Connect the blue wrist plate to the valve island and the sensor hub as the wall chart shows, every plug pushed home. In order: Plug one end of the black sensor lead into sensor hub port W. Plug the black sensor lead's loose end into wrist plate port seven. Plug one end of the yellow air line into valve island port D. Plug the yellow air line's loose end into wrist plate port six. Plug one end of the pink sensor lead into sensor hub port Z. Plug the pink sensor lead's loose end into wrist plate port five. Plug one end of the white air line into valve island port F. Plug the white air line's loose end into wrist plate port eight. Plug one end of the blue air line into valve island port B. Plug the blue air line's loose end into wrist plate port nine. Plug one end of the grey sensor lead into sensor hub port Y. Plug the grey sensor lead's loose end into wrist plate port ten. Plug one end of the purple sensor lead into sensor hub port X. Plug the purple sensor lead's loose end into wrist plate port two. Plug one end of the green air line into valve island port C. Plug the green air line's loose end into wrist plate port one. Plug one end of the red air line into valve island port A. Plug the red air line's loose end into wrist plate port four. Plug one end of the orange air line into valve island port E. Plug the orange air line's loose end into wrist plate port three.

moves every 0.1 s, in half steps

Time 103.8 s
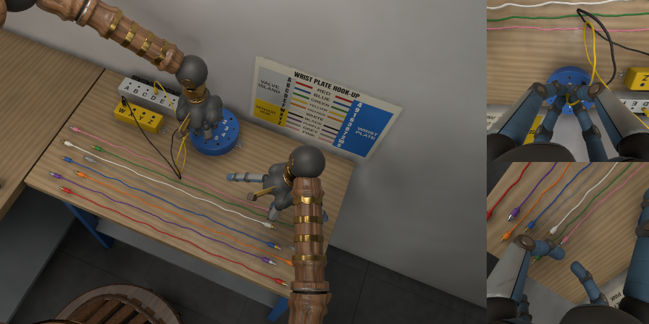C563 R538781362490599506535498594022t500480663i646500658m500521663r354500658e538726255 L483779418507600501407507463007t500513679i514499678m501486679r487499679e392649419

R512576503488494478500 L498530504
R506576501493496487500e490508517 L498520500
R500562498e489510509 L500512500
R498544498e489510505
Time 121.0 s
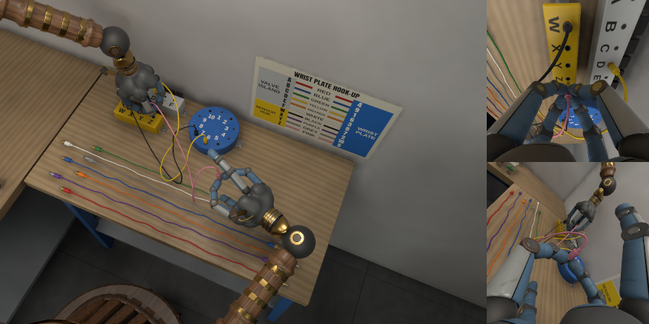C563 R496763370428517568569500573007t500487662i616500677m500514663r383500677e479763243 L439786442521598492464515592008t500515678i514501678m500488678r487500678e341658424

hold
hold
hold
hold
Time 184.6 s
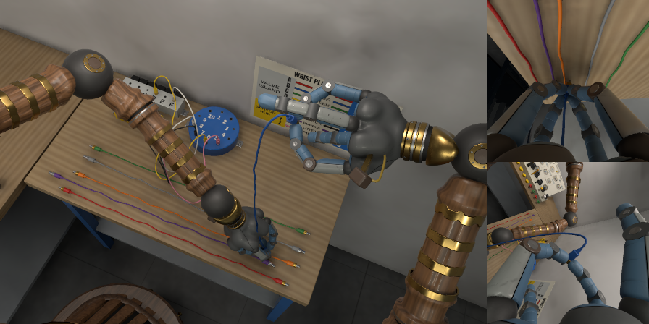C563 R528648344414534537523460589006t500488662i617500677m500514663r374500673e560690243 L530799332548586484474532591006t500512678i515500679m501487678r488499679e421689397

hold
L485474504
L475446509
L464424516e476446535
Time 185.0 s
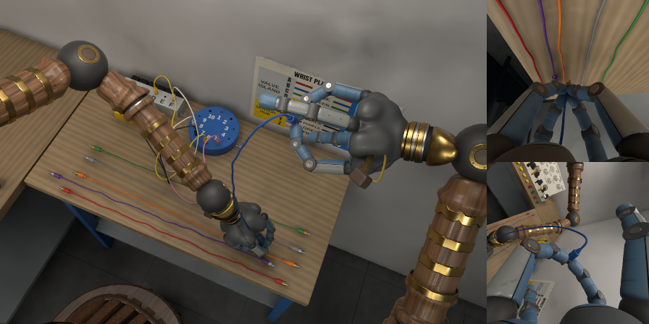C563 R528648344414534537523460589006t500488662i617500677m500514663r374500673e560690243 L527792334549586484474532591006t500512678i515500679m501487678r488499679e419685400

L455414519e469436541
L448416530e461436542
R496502500 L443424540500500502500e453432543
R492516503498502502500 L439436553500498502500e443438542
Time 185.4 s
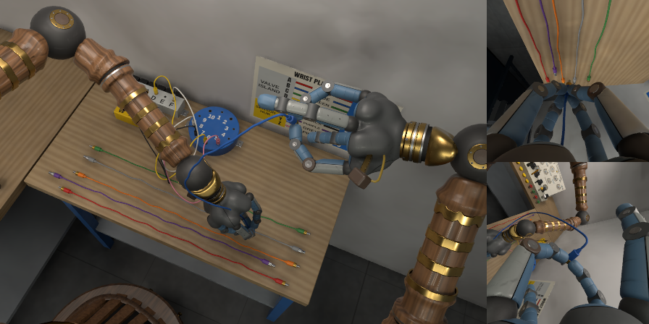C563 R528649344414534537523460589006t500488662i617500677m500514663r374500673e559690242 L515774342549586485473531591006t500512678i515500679m501487678r488499679e408671410

R485536508498504504500 L436450563500498504500e437442539
R480552512497506506500 L435466573500498504500e435444535
R476564513495508505500 L436480579500498504500
R476570513495508505500e475554489 L436490581500496504500
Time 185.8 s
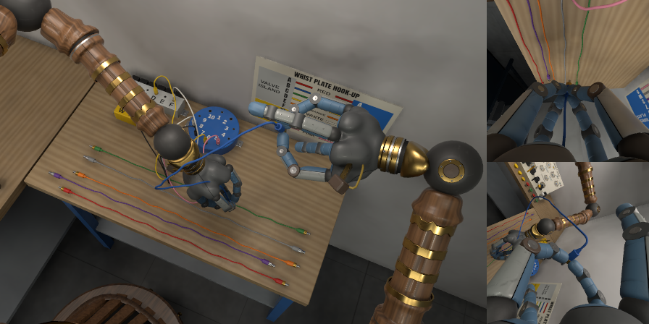C563 R525660347414532540528464589006t500488662i617500677m500514663r374500673e556700241 L503768356547587486471531591006t500512678i515500679m501487678r488499679e392660419

R476568515495508505500e473550489 L438492583500496504500
R476568513495508505500e471552493 L438496583500496504500
R476568513495508505500e471554493 L438496583500496504500
R476570515495508505500e468552494 L438496581500496504500
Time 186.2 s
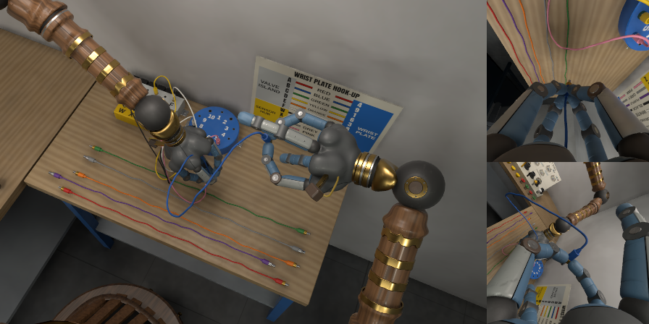C563 R520678351415528545536469588006t500488662i617500677m500514663r374500673e549712237 L488767377545588487466530589006t500512678i515500679m501487678r488499679e377652423

R478570516495508505500e466550494 L438496583500496504500
R476568513495508505500e464548494 L438494583500496504500
R476568513495508505500e464548494 L436496583500496504500
R476568513493508505500e464546496 L438496583500496504500
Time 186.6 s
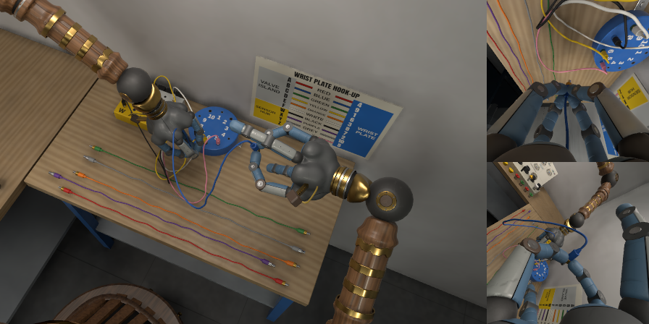C563 R515694355417526549543474586006t500488662i617500677m500514663r374500673e540724235 L475766396543589489463529588006t500512678i515500679m501487678r488499679e363642424

R476568515493508505500e462544498 L438496583500496504500
R476568515495508505500e460542497 L438496581500496504500
R478570514495508505500e458542495 L438496581500496504500
R478570514495508505500e458540497 L438496581500496504500
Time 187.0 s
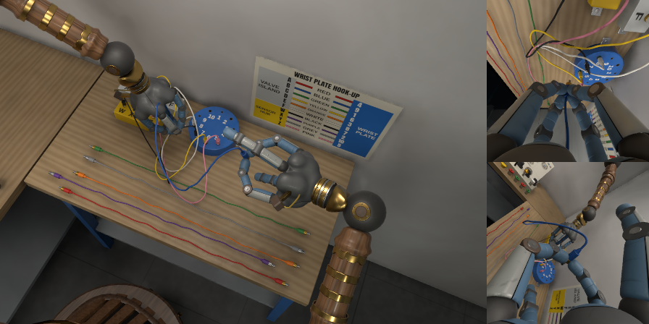C563 R511708358418523553549479585006t500488662i617500677m500514663r374500673e530735234 L463765413542590489460529587006t500512678i515500679m501487678r488499679e350638424

R476568515495508505500e458538499 L438496581502496504500
R476568513493510505500e456536499 L438496581502496504500
R478568514493508505500e456534501 L440496582500496502500
R478568514495508505500e457532503 L440496582500494502500
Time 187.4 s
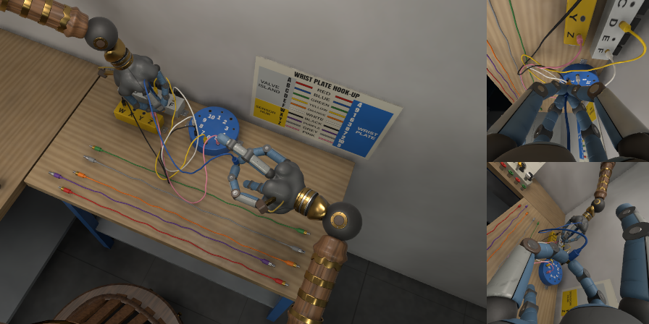C563 R506725362421521558556486582006t500488662i617500677m500514663r374500673e519744233 L447765434540591491456528585006t500512678i515500679m501487678r488499679e336642423

R478570514495508505500e456530501 L440496582500494504500
R480570514495508505500e455528503 L440496582500496504500
R478570514493508505500e455528505 L442498582502496504500
R478570512493508505500e455526505 L442512580502494504500
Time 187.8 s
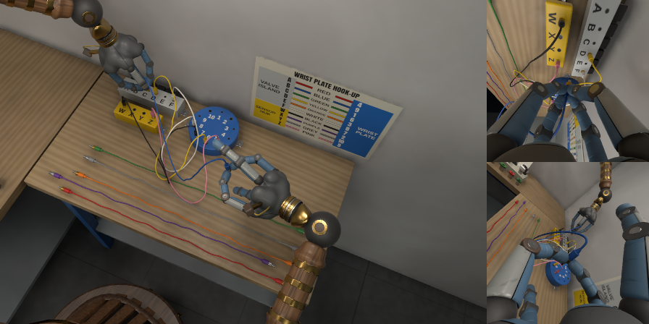C563 R501741366424519562562492578006t500488662i617500677m500514663r374500673e508752233 L434765453537592492452527584006t500512678i515500679m501487678r488499679e326646421

R480568512495508505500e455524505 L444524578501492506500
R480568514495508505500e455522507 L453542571501490508500
R478568514493508505500e459520509 L462558562501488508500
R483558510496506504500e465514508 L475562543501490508500
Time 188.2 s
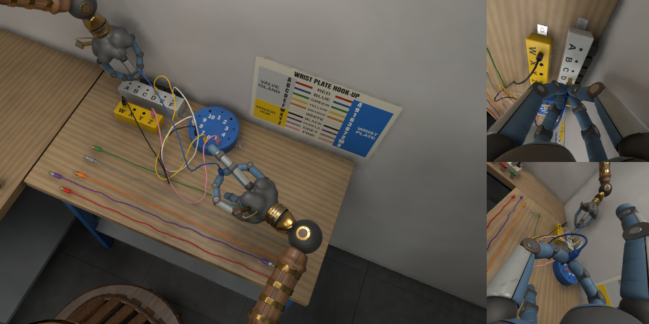C563 R497757370427517566566497575006t500488662i617500677m500514663r374500673e496757234 L424776469533594494445525579006t500512678i515500679m501487678r488499679e326655421

R487544507496506504500e475510507 L487554527501492508500
R492530501 L494538513503492506500
R494518499498502502500 L497524506
R498508498 L498510500502498502500
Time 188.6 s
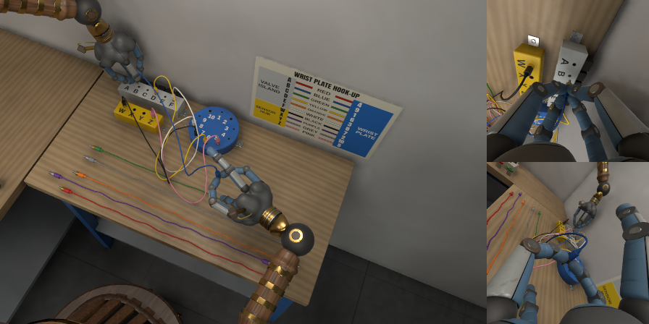C563 R495763371428517567568500573006t500488662i617500677m500514663r374500673e490759235 L422784472530595495441522577006t500512678i515500679m501487678r488499679e330661422

hold
hold
hold
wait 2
L502496496
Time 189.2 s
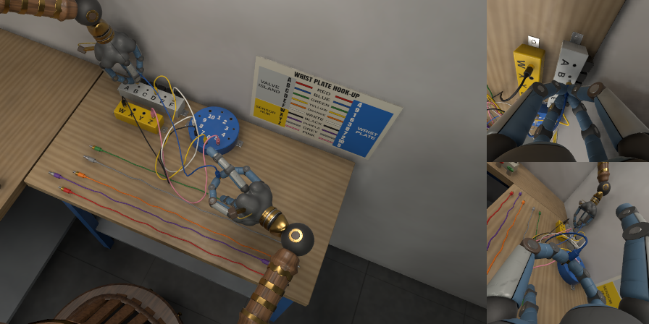C563 R495763371428517567568500573006t500488662i617500677m500514663r374500673e491759235 L422784472529595496440522577006t500512678i515500679m501487678r488499679e330661422

R503500494 L504496496
R505500493
R503498494
hold
hold
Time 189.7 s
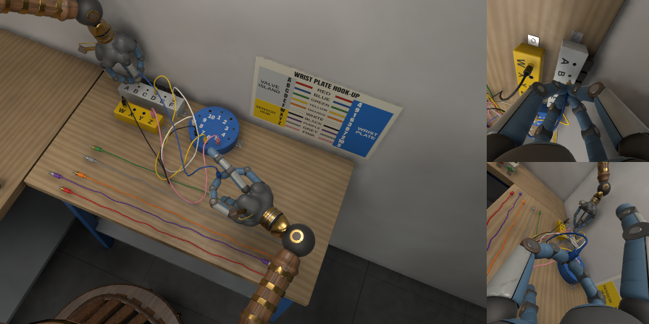C563 R496763371428517567568500573006t500488662i617500677m500514663r374500673e491759235 L423784472529595496440522577006t500512678i515500679m501487678r488499679e330661422

L496508498
L494516497
L498516496
L504510496
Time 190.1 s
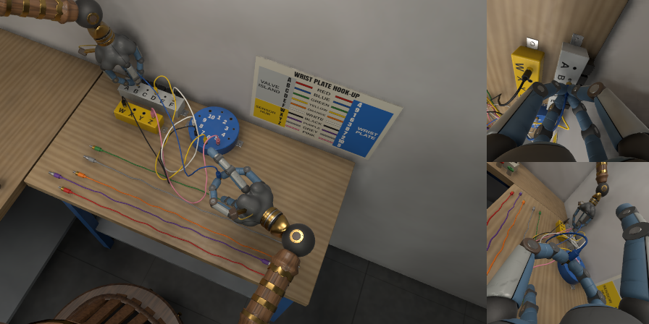C563 R495763371428518567568500573006t500488662i617500677m500514663r374500673e491759235 L422787472529595495440522577006t500512678i515500679m501487678r488499679e330663422

L504508498
L504506498
L504506500
L502506502
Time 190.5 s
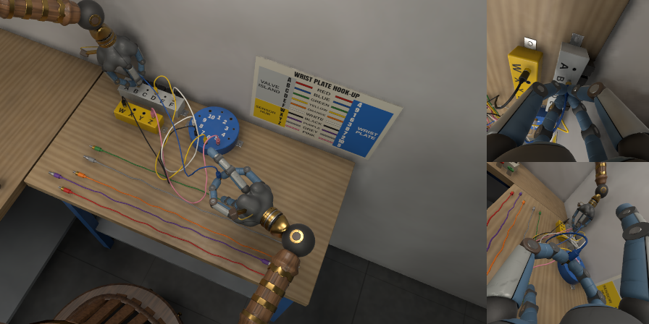C563 R495763371428517567568500573006t500488662i617500677m500514663r374500673e491759235 L423789473529595496440522577006t500512678i515500679m500487678r488499679e332665422

L502504502
L502504502
hold
hold
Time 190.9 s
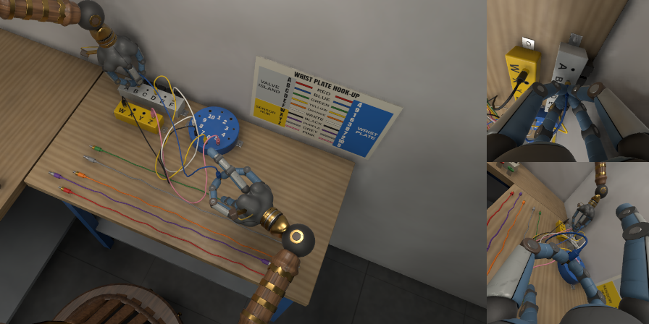C563 R495763371428517567568500573006t500488662i617500677m500514663r374500673e491759235 L423789473530595496440522577006t500512678i514499679m500487678r488499680e332666422

L502508502
L504512502
L502516500
L500522500e520520502
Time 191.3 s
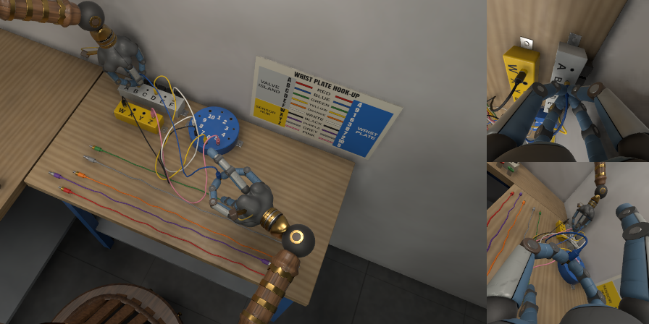C563 R495763370428517567568500573006t500488662i617500677m500514663r373500673e491759235 L423790473530595497440521577006t500512678i514499678m499487678r488499680e332667422

L500524500
L500522498
L500512498
L500508498
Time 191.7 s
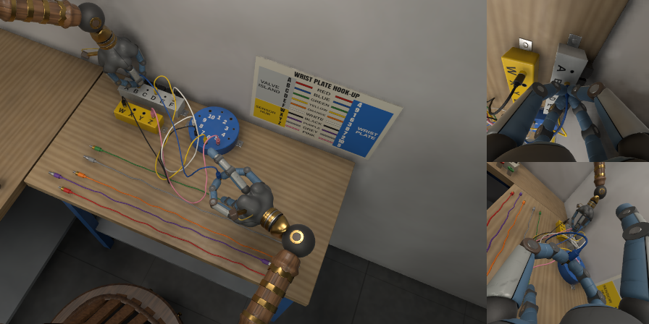C563 R496763371428517567568500573006t500488662i617500677m500514663r373500673e491759235 L423791473530595497440521577006t500512678i514499678m499487678r488500680e332667422

hold
hold
hold
L500502498t500488493i481501488m501518489r522500486
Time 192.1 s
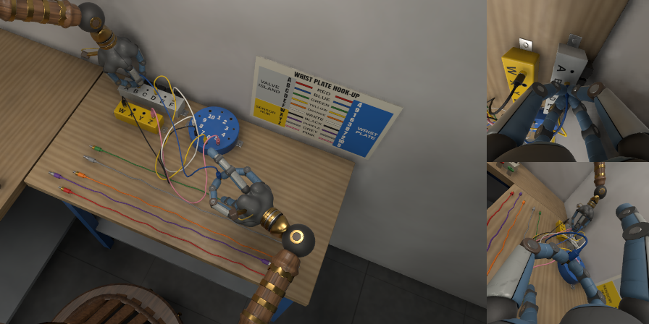C563 R496763371428517567568500573006t500488662i617500677m500514663r373500673e491759235 L423791473530595497440521577006t500512678i514499678m499487678r488500680e332667422

L500498498t500496496i491501494m501508494r510500492
L502498498t500506500i503501500m501496500r496500498
Lt500509501i508501501m501492501r491500499
Lt500509501i508501501m501491502r490500500
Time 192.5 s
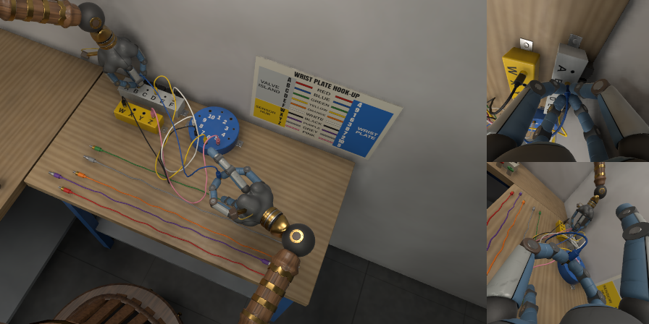C563 R495763371428517567568500573006t500488662i617500677m500514663r373500673e491759235 L423791473530595497440521577018t500519678i519500678m500482678r485499677e332666422

L500496498t500505501r490501502
L500484502t500501500i502500500m500498500r490501502
L498470504r490501503
L494452501498498502500e498468502
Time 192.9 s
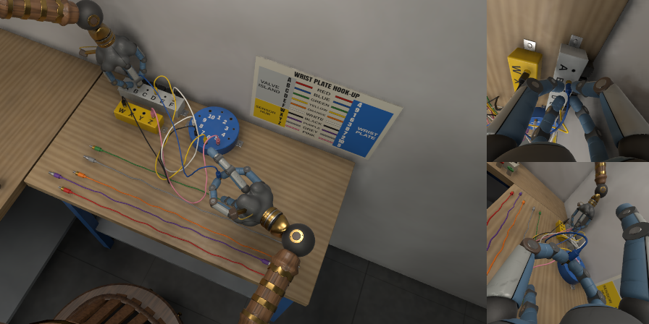C563 R495763371428517567568500573006t500488662i617500677m500514663r373500673e491759235 L422789473530595496440522577024t500522679i522500679m500478679r481498677e331665422

L492436497498496502500t500503500i503500500m500497500r487503503e492456501
L496422481496488504500t500509500i509500500m500491500r482504502e492438501
L504412464493482505500t500509500i509500500m500491500r481504501e496424500
L512408453491480505500r486502500e498418496
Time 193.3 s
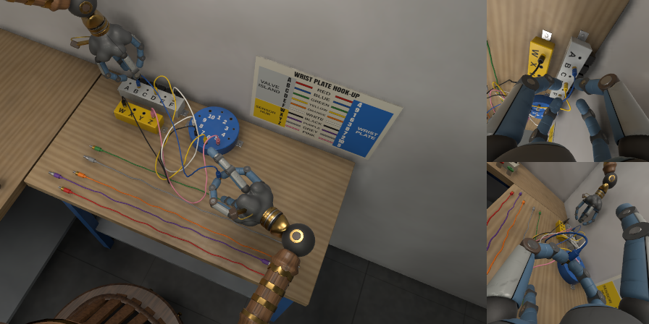C563 R495763371428517567568500573006t500488662i617500677m500514663r373500673e491759235 L422770468528596497432522570041t500531679i530500678m500470678r461502679e328650421

L516412446491480505500r500499500e507418495
L521420438491478507500r507498499e515424494
L530428431491478507500r509498499e523426493
L541444424491478507500e529454497
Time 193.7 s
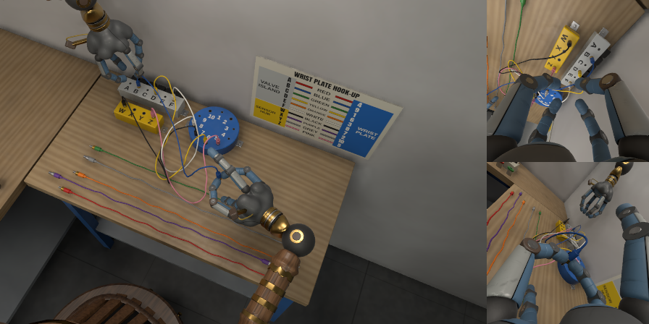C563 R496763371428517567568500573006t500488662i617500677m500514663r373500673e491759235 L426756456524597496422522558043t500531679i532500679m500469678r465500679e330630419

L550456421491478505500r503500500e530476502
L554470418491480505500e532496506
L556480418493480505500e535504508
L558486418493480505500e551496508
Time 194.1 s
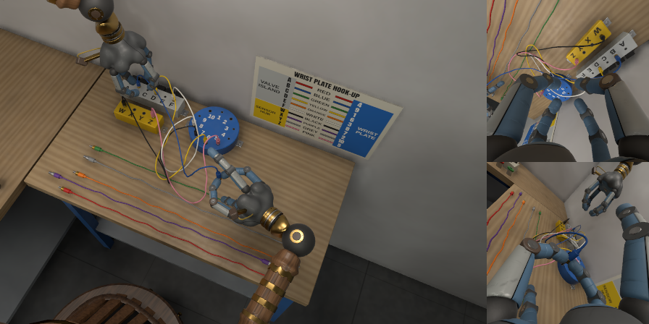C563 R496763371428517567568500573006t500488662i617500677m500514663r373500673e491759235 L437749439521598495412521543043t500531679i532500679m500469678r468500679e336626420

L560486418493482505500
L560488416493482505500e553508508
L560490418493482505500e553514508
L558490418494482503500e560504505
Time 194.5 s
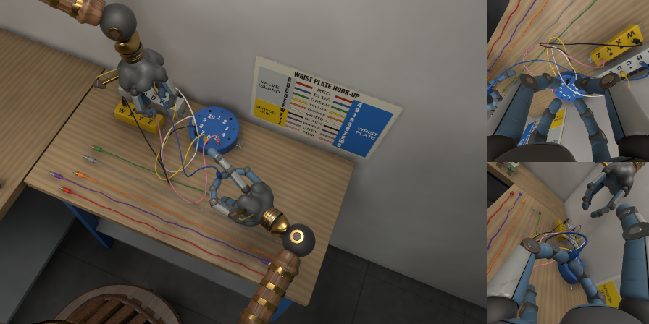C563 R496763371428517567568500573006t500488662i617500677m500514663r373500673e491759235 L451747421518598493406519528043t500532679i532500679m500469678r468500679e348625421

L558488420494482503500e570492500
L558488418493482505500e577492497
L560488418493482505500e577494495
L560490418494482503500e575502495
